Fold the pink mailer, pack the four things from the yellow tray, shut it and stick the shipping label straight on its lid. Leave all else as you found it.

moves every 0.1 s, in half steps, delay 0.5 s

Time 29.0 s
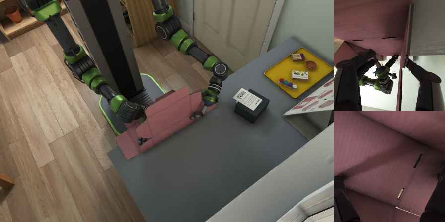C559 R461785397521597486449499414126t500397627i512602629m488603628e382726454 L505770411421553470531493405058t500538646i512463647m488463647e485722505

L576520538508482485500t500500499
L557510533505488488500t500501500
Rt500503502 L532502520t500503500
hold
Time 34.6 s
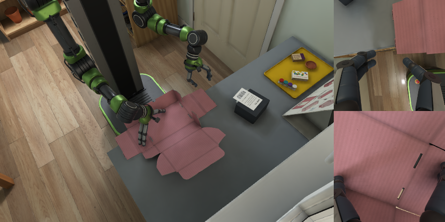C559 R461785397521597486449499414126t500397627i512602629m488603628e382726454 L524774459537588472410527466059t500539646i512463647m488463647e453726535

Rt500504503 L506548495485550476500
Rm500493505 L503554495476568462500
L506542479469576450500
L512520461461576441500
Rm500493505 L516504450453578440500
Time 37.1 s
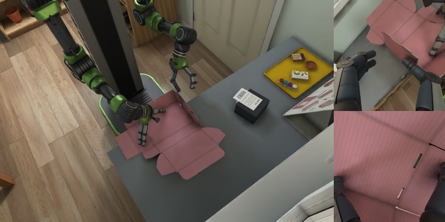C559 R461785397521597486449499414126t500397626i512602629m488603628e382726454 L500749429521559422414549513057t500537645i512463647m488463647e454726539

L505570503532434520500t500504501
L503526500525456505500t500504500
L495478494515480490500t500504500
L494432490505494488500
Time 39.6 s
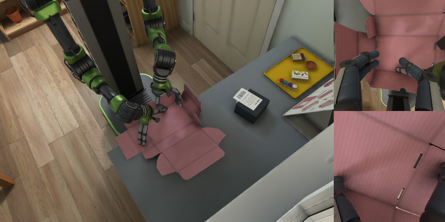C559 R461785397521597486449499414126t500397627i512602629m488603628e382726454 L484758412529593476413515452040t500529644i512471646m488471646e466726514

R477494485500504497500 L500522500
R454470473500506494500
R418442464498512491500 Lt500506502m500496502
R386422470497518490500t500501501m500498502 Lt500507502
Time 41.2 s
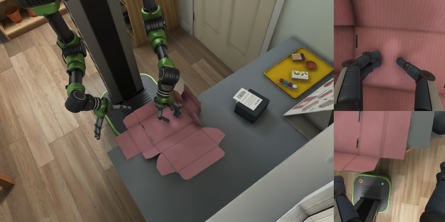C559 R412771398527593476427503431126t500397627i512602629m488602629e367725484 L482779409523594475415507448033t500524644i512473647m488475646e466726515

Lt500517503m500490503
Lm500489503
R502502499 Lt500517502m500489502
Lt500518502m500489502
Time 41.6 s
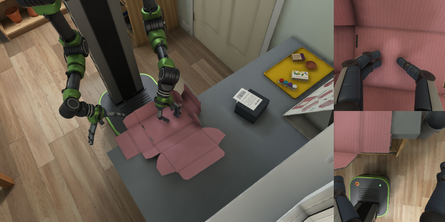C559 R405780394527593474424504435126t500397627i512602629m488602629e370725483 L482779409523594475415507448034t500525645i512473647m488476646e466726515

R508496491500502500500 Lm500489502
R519486479501504502500 Lm500489502
R528472471505514503500
R530460470514528507500 Lt500516502
R539456481521540509500
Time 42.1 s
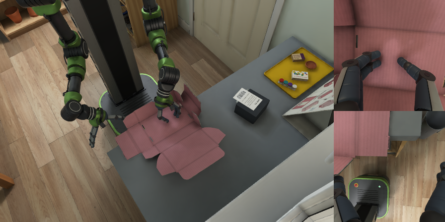C559 R406782392527593474424504436126t500397627i512602629m488602629e370726481 L482779408523594475415507448036t500527645i512473647m488474647e466726515

R556458498527544511500 Lm500491502
R572470526532542510500 Lm500492502
R579486557539540509500
R572506583545542510500t500498498
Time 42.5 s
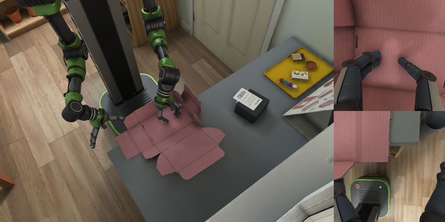C559 R408781390525593474422503437126t500397627i512602629m488602629e369726479 L483779408523594475415507448039t500528645i512473647m488472647e466726515

R559522605549544509500
R541532609548542507500t500497498 Lm500493501
R523536599541536505500t500498498
R508532574529526504500
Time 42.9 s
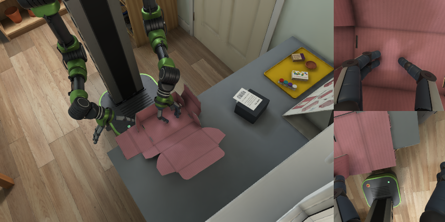C559 R417774390513598484409506459126t500399628i512602629m488602629e369727475 L483779408523594475415507448039t500528645i512473647m488472647e466726515

hold
Lm500495501
R500504506503502500500
Lm500496502
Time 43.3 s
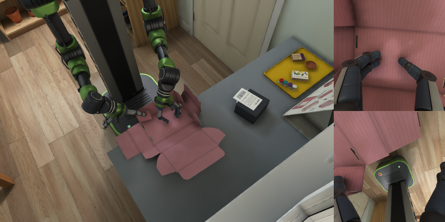C559 R426777406507600507402508483126t500396626i512602629m488602629e366726476 L483779408523594475415507448039t500529645i512473647m488471647e466726515

hold
Lm500497502
R500500494498498501500t500498498
R498486473490490501500 Lt500514502m500497501
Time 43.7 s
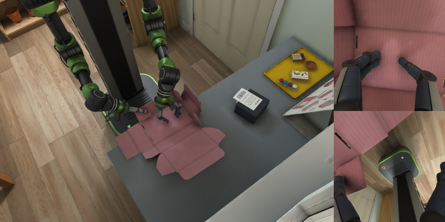C559 R426780414507599516401508493126t500398627i512602629m488602629e363726479 L483779408523594474415507448040t500529645i512473647m488471647e466726516

R493470448480480498500
R477458420466468494500
R459456404457460492500t500497498 Lm500498501
R435466403458462493500t500498499
R421476409466470497500t500500501 Lt500513503
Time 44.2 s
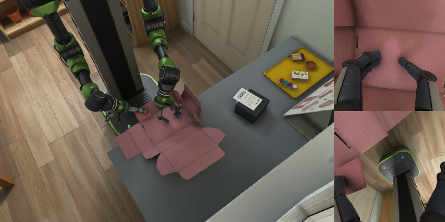C559 R426780414507599516401508493126t500398627i512602629m488602629e363726480 L483779409523594475415507448040t500529645i512473647m488471647e466726515

R437482412494490508500 Lm500499501
R465484409520510517500
R496482402542528525500t500501500
R516484401554538528500 Lt500513502
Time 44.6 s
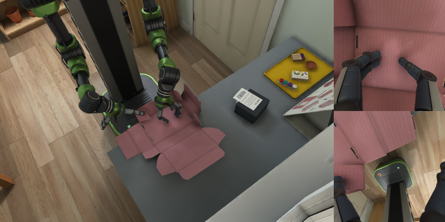C559 R423775404509600502403509478126t500396626i512602629m488602629e366726477 L483779408523594475415507448040t500529645i512473647m488471647e466726516

R522488398557542525500 Lm500501500
R522494395558544522500
R524508391554546518500
R531526393551546512500
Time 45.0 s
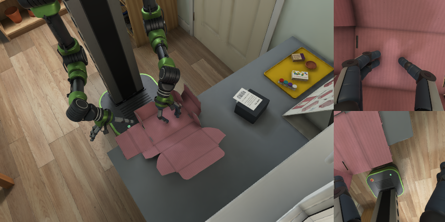C559 R413771387506600496405505470126t500397627i512602629m488602629e370727469 L483779409523594474415506448040t500529646i512473647m488471647e466726516

R542548413545542507500 Lm500502500
R548562439537534503500
R548564467528526502500
R542558485520518499500 Lt500512501m500503499
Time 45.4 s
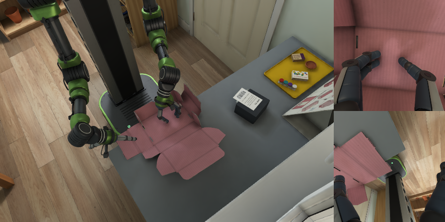C559 R415769374496597524401498490126t500399628i512602629m488602629e378724441 L483779408523594474415506448040t500529646i512473647m488471647e466726516

R529540497
hold
R504508502500502500500 Lm500504500
R501504502 Lt500501501i500503500m500503500
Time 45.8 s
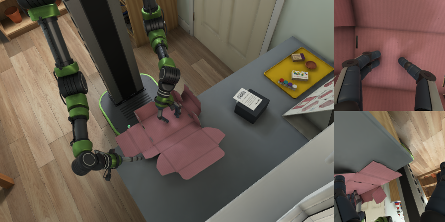C559 R421775359499587550401492512126t500399628i512602629m488602629e384712416 L483779408522594474415506448040t500529646i512473647m488471647e466726516

Lt500493499i500506499m500506499
Lt500488497i500510497m500510498
hold
Li500503499m500511499
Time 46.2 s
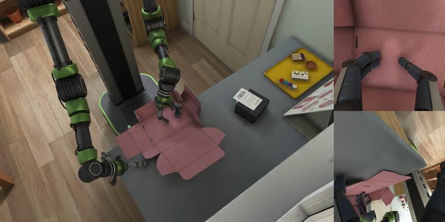C559 R427782358504582558402491519126t500399628i512602629m488602629e387705407 L483779408523594474415506448040t500529645i512473647m488471646e466726516

Rt500498498 Lt500500501i500498501m500508501
R503500503t500497498 Lt500504502i500496502m500506502
Lt500506502i500495501m500505501
Rt500499499 Lt500507502i500496501m500504501
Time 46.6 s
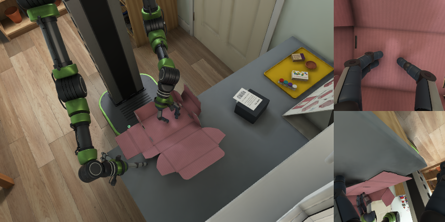C559 R427782357504582557402491519126t500399628i512602629m488602629e387705407 L483779408523594475415508448030t500522643i512480645m488470645e466726515

Lt500507502i500496500m500503501
Lt500508502
Li500498500m500502501
hold
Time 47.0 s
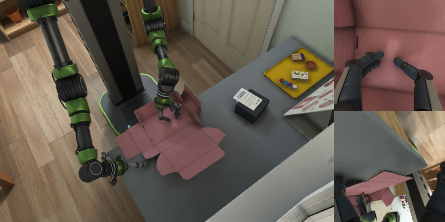C559 R427782358504582557402491519126t500398627i512602629m488602629e387705407 L483779408525594476415509448025t500518643i512480645m488472645e466726515

R508498506 Lt500508502
R523496518 Li500499501
R530488535502500499500
R528472549505500496500
R517456561510504494500 Lm500502502
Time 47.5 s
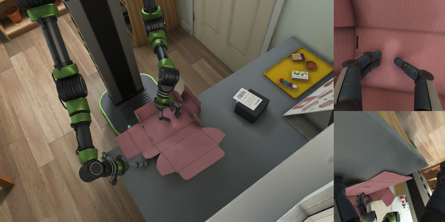C559 R427782358503582557402491519126t500397627i512602629m488602629e387705407 L483779408525594476415509448028t500519643i512475646m488472645e466726515

R507440567515508493500
R509440573516512492500
R526448578516512492500
R549466577515514493500
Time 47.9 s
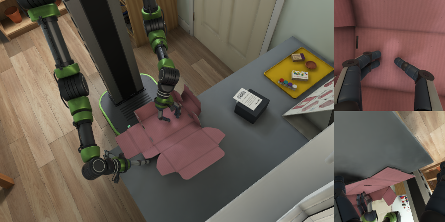C559 R431781361504582558402491519126t500397627i512602629m488602629e388707410 L483779408524594476415509448030t500520643i512474647m488472645e466726515

R570486572515514493500
R581508563515514493500 Lm500502501
R585530549515514493500
R575544534513512494500
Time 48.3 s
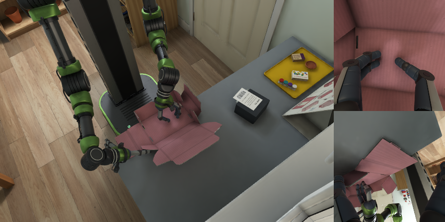C559 R433772371510577563403493523126t500397627i512602629m488602629e385714421 L483779408525594476415509448031t500521643i512474647m488472645e466726515

R557550518512508495500
R538542508509506498500
hold
Rt500498499
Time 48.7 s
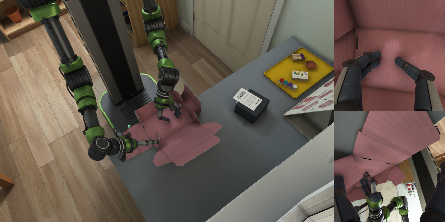C559 R443770382518572567405495530126t500398627i512602629m488602629e385719429 L483779408525594476415509448031t500521643i512474647m488472645e466726515

hold
R500502500t500499499
hold
R499498498
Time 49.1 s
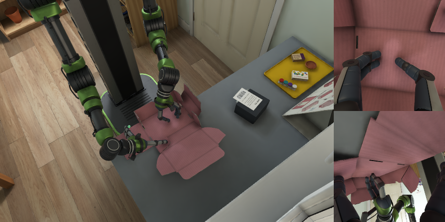C559 R452777386522567571406495534126t500397627i512602629m488602629e388718428 L483779408524594476415509448031t500521643i512474647m488472645e466726515

R488482495497494503500t500501500
R474462488494490502500
R453450472491484502500
R434452459490482503500
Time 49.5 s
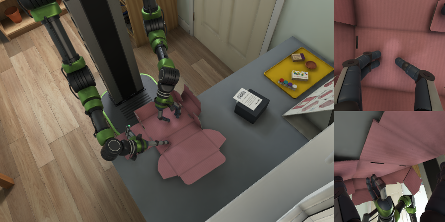C559 R453778386523566571407495535126t500396626i512602629m488602629e389717428 L483779408524594476415509448031t500521643i512474647m488472645e466726515

R420470442490484503500
R421494433491490505500
R449528439494502505500t500497498
R487554453495514504500
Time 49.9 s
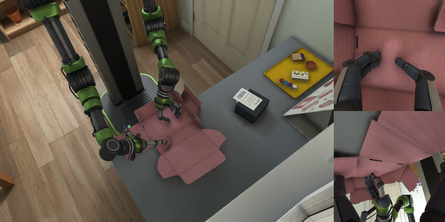C559 R451775385520568570405495532126t500399628i512602629m488602629e388717428 L483779408524594476415509448031t500521643i512474647m488472645e466726515

R519566473498526504500
R538562492500534503500
R554544518503532500500
R563524538506526498500
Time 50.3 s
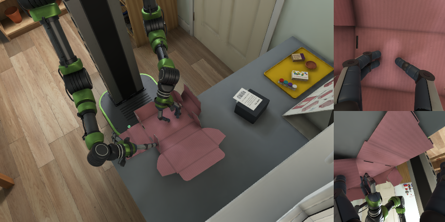C559 R439771376514572568403495525126t500400629i512602629m488602629e386716424 L483779408524594476415509448031t500521643i512474647m488472645e466726515

R551494549515520490500
R527470551524516482500
R499458555529514476500
R483458564528514471500
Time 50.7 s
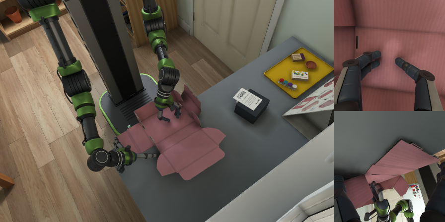C559 R440779371520573565407493536126t500397627i512602629m488602629e386713419 L483779408524594476415509448031t500521643i512474647m488472645e466726515

R487476578510530465500
R502496590492552462500
R522506583483568470500
R537506566483570483500
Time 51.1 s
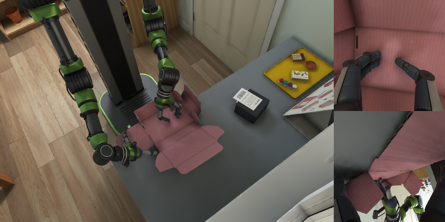C559 R449779378533565568413494548126t500397627i512602629m488602629e386717425 L483779408524594476415509448031t500521643i512474647m488472645e466726515

R536502540488552492500t500503502
Rt500504503
R513500510496510498500
hold
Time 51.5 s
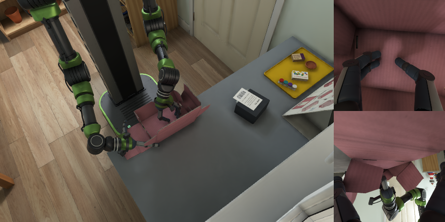C559 R448776389557554562424507564126t500395625i512602629m488602629e379724442 L483779408524594476415509448031t500521643i512474647m488471645e466726515

hold
hold
R507498505498496501500i500492504
R507496502501498502500i500487508
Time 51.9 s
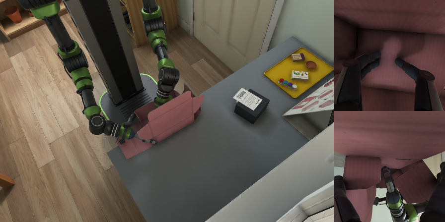C559 R453777395575553540446514583126t500398627i512602629m488602629e371727465 L483779408524594476415509448031t500521643i512474647m488471645e466726515

R507494499504498502500i500487508
R507490496507498502500i500488508
R506490492508498504500i500487509
R508488491508498504500i500489508
R507488489508498504500t500504503i500500499m500497502
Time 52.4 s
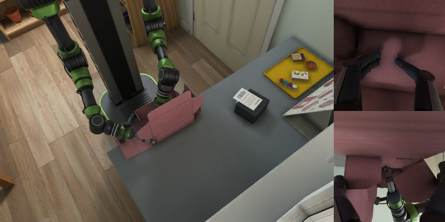C559 R453776395575553539447513584126t500399628i512597632m488603628e371727465 L483779408524594476415509448031t500521643i512474647m488471645e466726515

R505486488508500504500t500505504i500501498m500496503
R505488488507500502500t500508506i500498500m500494505
R505490491507500502500t500507505i500495502
Rt500505503i500493503
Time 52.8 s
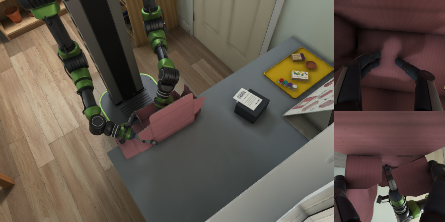C559 R453775394575551542447509584126t500399628i512585640m488602628e372727464 L483779408524594476415509448031t500521643i512474647m488471645e466726515

Rt500502501i500493503m500498501
R500498500i500494503
R500498503t500502502i500494504m500498501
R497498505t500504503i500493504m500498501
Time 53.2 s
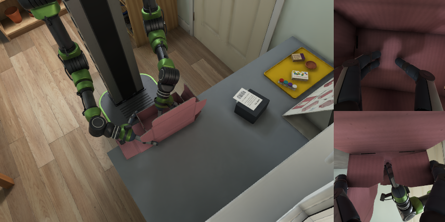C559 R454773392575550544447504585126t500403631i512587639m488598632e373727461 L483779408524594476415509448032t500521643i512474647m488471645e466726515

R496500508t500505503m500497501
R498500507t500506503i500493503m500497501
Rt500507504i500493503m500496502
Rt500510506i500490505m500494504
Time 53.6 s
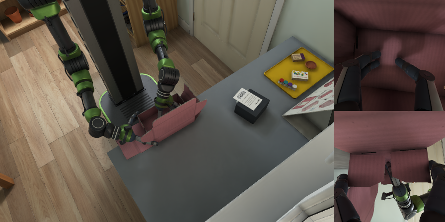C559 R454773392574549545447502585126t500405632i512584640m488595634e373727460 L483779408524594476415509448032t500521643i512474647m488471645e466726515

Rm500494503
Ri500490505
Rt500507504i500490504m500496501
hold
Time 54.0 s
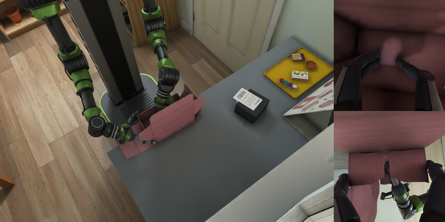C559 R453773393574549545447502585126t500407633i512580642m488591636e373727461 L483779408524594476415509448032t500521643i512474647m488471645e466726515

Ri500490504m500498501
L498498501501502502500
L503466497503504503500t500508503i500499500m500501502
L507420499503506500500t500508502i500498500m500500501
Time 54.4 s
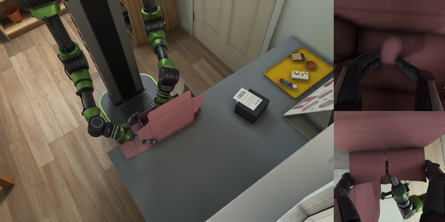C559 R453772392574550545447502585126t500411636i512578644m488584639e373727461 L483779408524594476415509448032t500521643i512474647m488471645e466726515

Ri500489504 L511370507500510497500t500506501i500497500m500499500
L523348528497514490500m500499500
L541348549493518485500t500501500
L573368562490520482500
Ri500488504 L608394566486520483500
Rt500505503 L633424566484518484500
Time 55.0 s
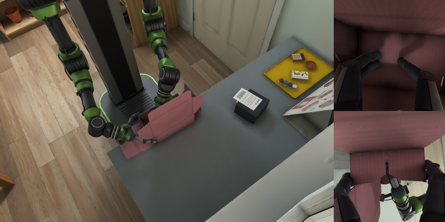C559 R453773392574549545447502585126t500411636i512578644m488583640e373727461 L483777408523594477414509449037t500526645i512473647m488472647e466726514

L645452564482516484500
L638480562484514484500
L624508558484512484500
L595532545488510486500
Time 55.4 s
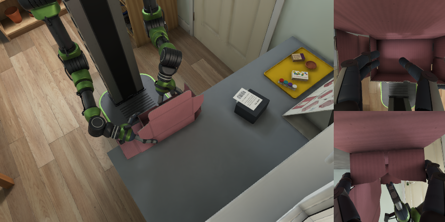C559 R453773393574550545447502585126t500411636i512578644m488582640e373727462 L489752413527592471411513457042t500530645i512471647m488471647e467726515

L561554530
L530554514498504494500
L511538507
hold
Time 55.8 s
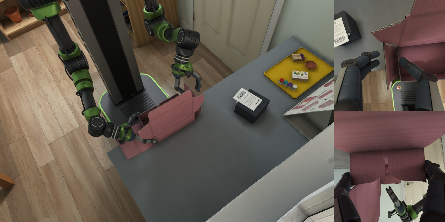C559 R453773393574550545447502585126t500411636i512577644m488582640e373727462 L508742422530587461408516464042t500530645i512471647m488471647e468727518

hold
hold
hold
Rt500505503i500488505
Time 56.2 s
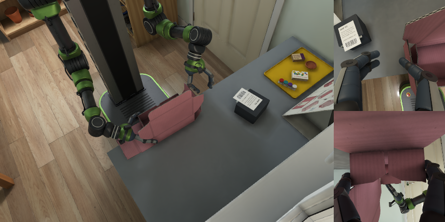C559 R453773393574550545447502585126t500411636i512577644m488582640e373727462 L523748428533582454407520468042t500530645i512471647m488471647e467727522

hold
L500498503
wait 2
L492514499498498501500
Rt500505503m500501500 L485528494497494503500
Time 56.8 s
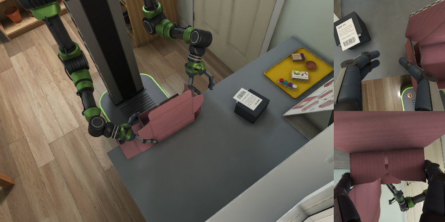C559 R453773393574550545447502585126t500411636i512577644m488582640e373727462 L523751429534582454407521468042t500530645i512471647m488471647e467727522

Ri500489504 L465526483498492504500
Rt500504502i500490504m500502499 L447510471497490503500
L432496463497492503500
L426488458496492501500
Ri500491504 L423492455496492501500
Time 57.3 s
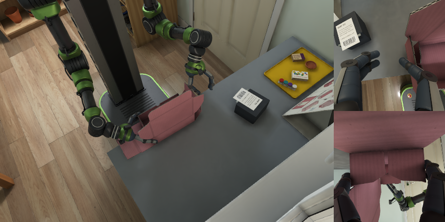C559 R453773393574550545447502585126t500410636i512577644m488583640e373727462 L523752429534582454408520468042t500530645i512471647m488471647e467727522

L423502455497492500500
L424516456497492497500
L430532460496492495500
L446552467496492493500t500501501
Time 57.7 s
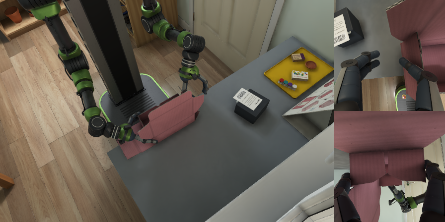C559 R453773393574550545447502585126t500410636i512577644m488584639e373727462 L515754424535582455409518463042t500530645i512471647m488471647e465727524

L468568474497492490500t500502501
L500568482495490494500t500503501
L526560484490486498500t500504501
L534556485489488499500t500504501
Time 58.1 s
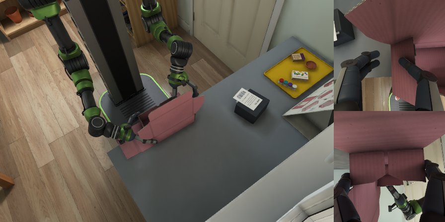C559 R453773393574550545447502585126t500410635i512578645m488585639e373727461 L503754417538581455411519458041t500529645i512471647m488471647e464727525

L530558486490494498500
L519552489493498495500
L510540494496500495500
Rt500504503i500491503m500501500 L504526499
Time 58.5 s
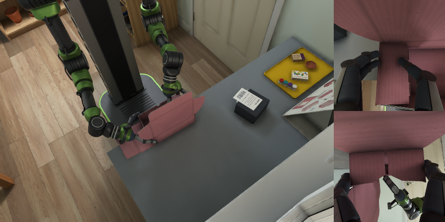C559 R453773393574550545447502585126t500410635i512578645m488585639e373727462 L499764412543579456414521453041t500529646i512471647m488471646e463727526

Lt500499499
hold
Lt500498499
hold
